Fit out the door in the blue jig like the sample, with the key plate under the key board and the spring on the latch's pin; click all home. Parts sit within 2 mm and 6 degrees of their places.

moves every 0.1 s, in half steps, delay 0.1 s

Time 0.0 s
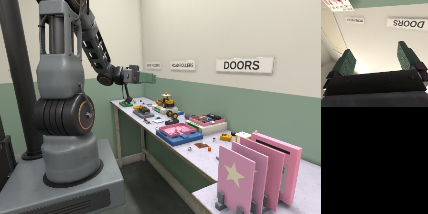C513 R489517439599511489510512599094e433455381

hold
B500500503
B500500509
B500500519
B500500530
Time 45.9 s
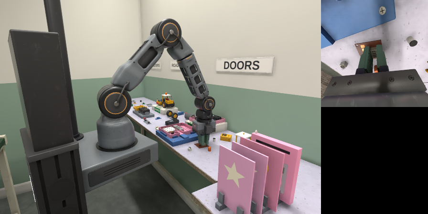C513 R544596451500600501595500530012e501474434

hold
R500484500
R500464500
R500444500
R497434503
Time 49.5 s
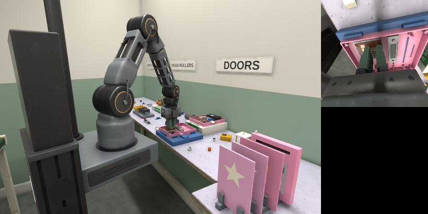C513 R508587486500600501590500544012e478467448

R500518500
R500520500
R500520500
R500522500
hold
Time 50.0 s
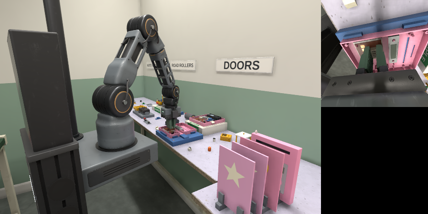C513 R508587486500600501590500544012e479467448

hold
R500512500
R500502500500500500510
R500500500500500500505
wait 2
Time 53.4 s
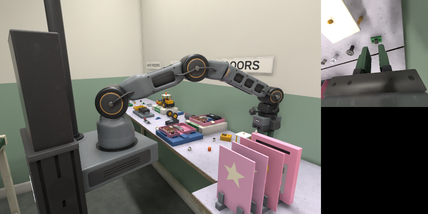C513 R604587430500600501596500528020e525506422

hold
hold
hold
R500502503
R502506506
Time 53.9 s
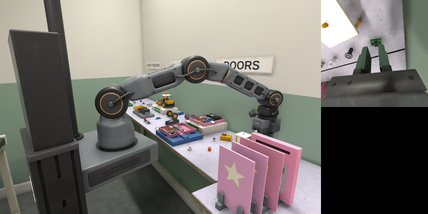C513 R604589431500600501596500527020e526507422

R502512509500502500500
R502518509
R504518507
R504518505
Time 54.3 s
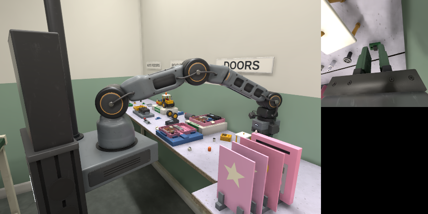C513 R605592432500600501596500527020e526510423

R501516502
R498514501
R500510500
R500508500
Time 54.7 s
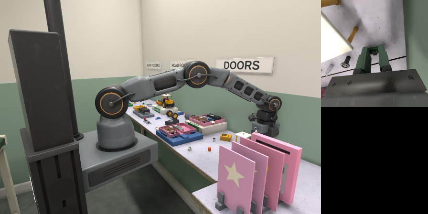C513 R605595433500600501596500527020e527512424

hold
hold
R500498500500500500480
hold
R500500500
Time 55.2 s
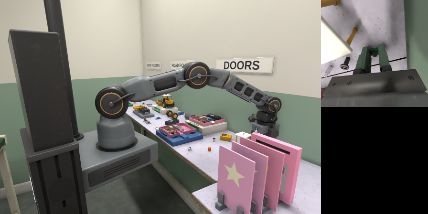C513 R605595433500600501596500527020e527512424

hold
hold
hold
hold
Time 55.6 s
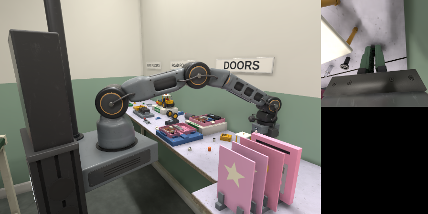C513 R605595433500600501596500527008e527512424

hold
R500486500
R500468500
R500446500
R497434500500502500500
R490428506500506500500
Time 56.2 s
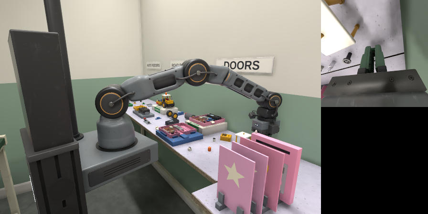C513 R605587433500600501596500527008e525506423

R475434514500512500500
R452456527501524502500
R429478540501536502500
R407494551498546501500
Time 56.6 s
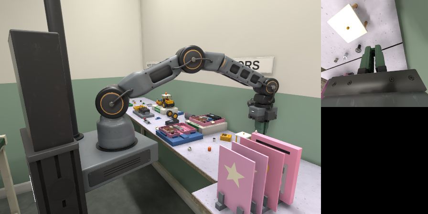C513 R598576437500600501599500514008e518492425

R393498559498552501500
R386500563501556502500
R383500563501558502500
R383502563501560502500
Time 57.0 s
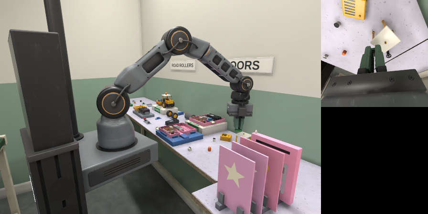C513 R575575449500600501597500476008e505477430

R384502564501560502500
R384502564501558502500
R386500563501556502500
R390500562501554502500
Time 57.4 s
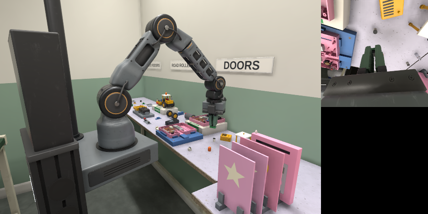C513 R551575462500600501578500438008e491468435

R399502557501552502500
R415506548500544503500
R431510540500536503500
R455520528501524502500
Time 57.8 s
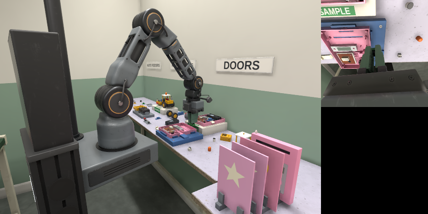C513 R533576472500600500555500416008e484465437

R473528515500514500500
R490526506
R497520503
hold
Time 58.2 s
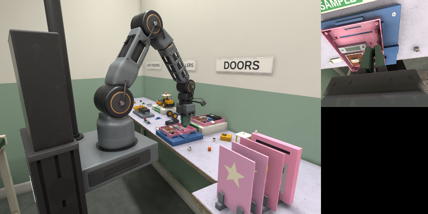C513 R526581476500600500544500410008e484466441

hold
hold
R500500500
R501506502
R503510503
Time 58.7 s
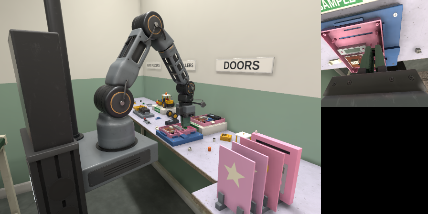C513 R526582476500600500544500410008e484466441

R501512502
R500512500
R500510500
R501510502
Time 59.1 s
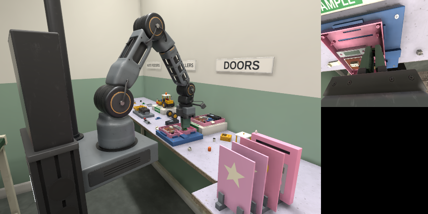C513 R526584476500600500544500410008e486468443

R500512500
R500512500
R500512500
R502510499
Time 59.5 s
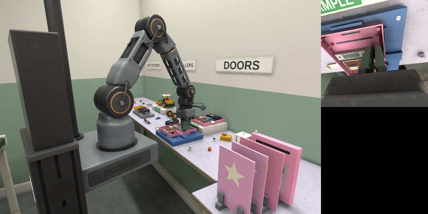C513 R526587476500600500544500410008e487469444

R502506499
R500504500
hold
hold
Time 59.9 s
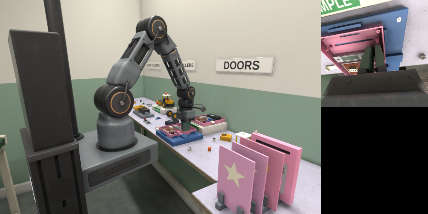C513 R526588476500600500544500410008e487469444

R500500500501500502510
R500500500501500502505
hold
hold
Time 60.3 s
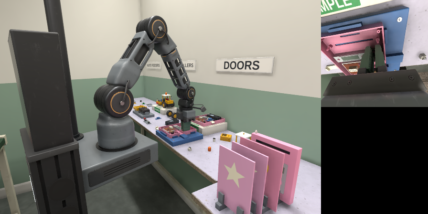C513 R526588476499600500544501410016e488469444

hold
hold
hold
R500490500
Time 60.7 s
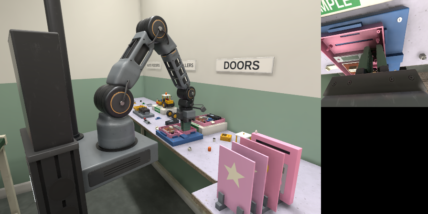C513 R526588476499600500544501410013e488469444

R500474500
R496460511
R492454531499498498525
R488464563499494498500
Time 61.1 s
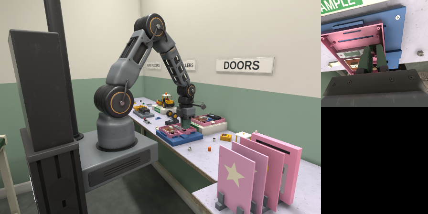C513 R526582478499600501544501410013e483466442

R480482593500492500500
R475496613501492502500
R472500618500492500500
R473500620500492500500
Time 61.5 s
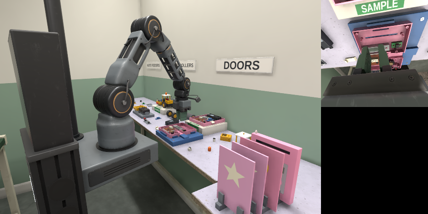C513 R522579494500600500549500413024e482469449

R472500621500490500500
R474504614503490500500
R476510602503492500500
R485518575
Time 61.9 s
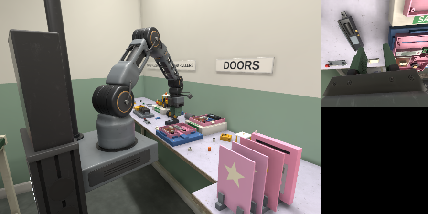C513 R516579522500600500555500417038e481479464

R490526547500498500500
R495526522
R498522507
R501512502
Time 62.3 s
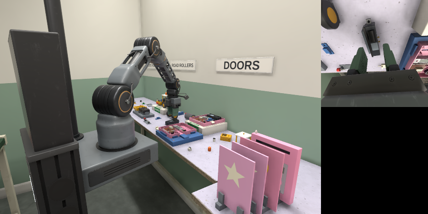C513 R514584530500600500556500417038e481485470

hold
hold
R502502499
R499506498500498500500
R496512498
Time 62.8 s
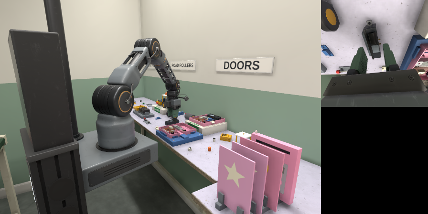C513 R514585530500600500556500417038e481485470

R494520500
R496526501
R497526500
R497524500
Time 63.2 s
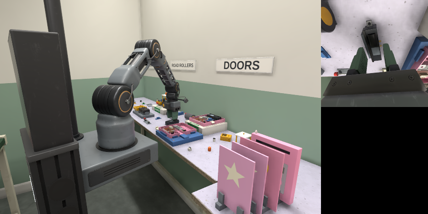C513 R513589530500600500557500418038e482487471

R500518500
R501512502
hold
hold
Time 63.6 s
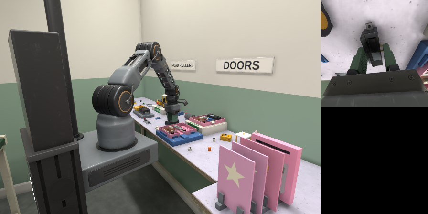C513 R513593530500600500557500418038e482489472

R500500500501500502480
hold
R500500500500500500500
hold
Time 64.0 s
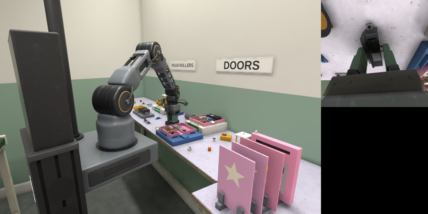C513 R513593530499600501557501418038e482489472

hold
hold
hold
hold
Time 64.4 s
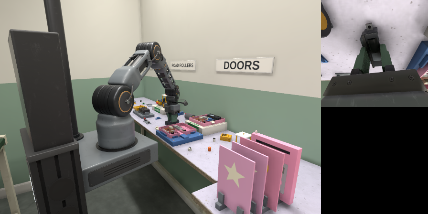C513 R513593530500600500557501418026e482489472

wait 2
R499486498
R499468498
R500444500
R503430497500502500500
R505424485500518500500
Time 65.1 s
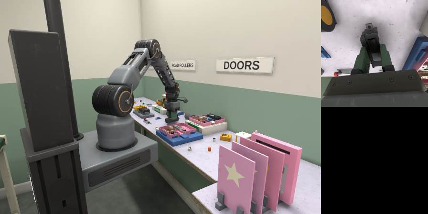C513 R513585530500600500557501418026e481483469

R511426467500538500500
R519438442500564500500
R526456423500588500500
R531478410498602501500
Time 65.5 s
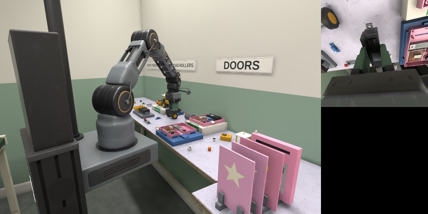C513 R516571522500600501526501403026e479473459

R533492409498606501500
R534500408500608500500
R533504409500606500500
R530516414500598500500
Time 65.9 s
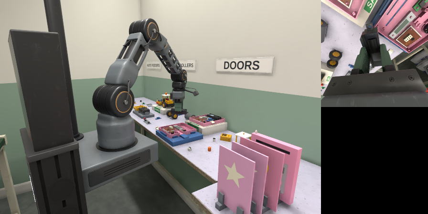C513 R522569505500600501460500408026e480469451

R524530427500586500500
R518542448500564500500
R512546468500540500500
R507538486500518500500
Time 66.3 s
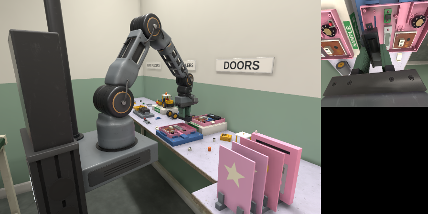C513 R527575490500600501414500449026e482467445

R502526496
R500514500
hold
hold
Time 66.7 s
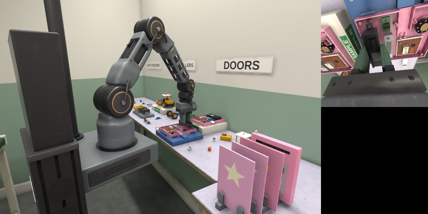C513 R528581488500600501410500456026e485469447

hold
R499502498
R499506498497500500500
R499508498
R498510501
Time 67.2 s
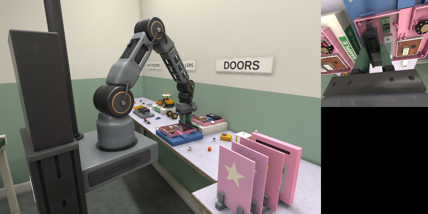C513 R528582488500600500410500456026e486470447

R499512498
R499512498
R500510500
R501510502
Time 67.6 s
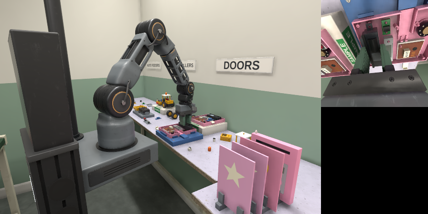C513 R528584488500600500410500456026e487471448

R501510502
R500510500
hold
hold
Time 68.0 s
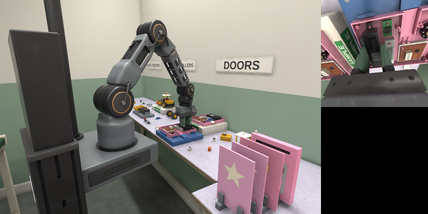C513 R528586488500600500410500456026e487472449

R500504500
R500506500
R500510500
R500514500
R500518500
R500520500
R500522500
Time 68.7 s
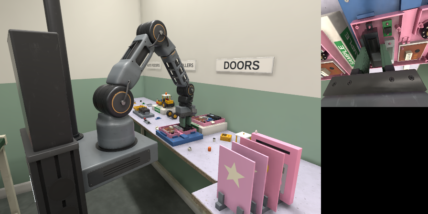C513 R528586488500600500410500456026e488472449

R500522500
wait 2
R500512500
R499502498500500500510
R499500498500500500507
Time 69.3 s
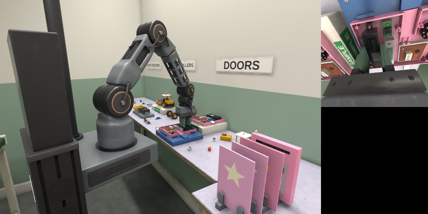C513 R528586488500600500410500456026e488472449

hold
hold
R501496502
R500484500
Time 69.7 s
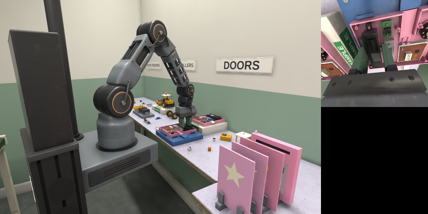C513 R528586488500600500410500456033e487472449

R495472504
R469466519500498500500
R439466539500498500491
R409478556500496500500
